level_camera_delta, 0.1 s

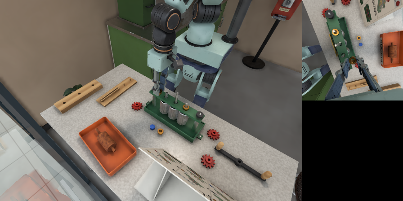R 46 466 486, 0 100 -1, -64 -1 -77, 27. Base. Camera 671, 2 75 67, 100 -2 0

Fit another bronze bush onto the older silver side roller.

R530495516501500500473
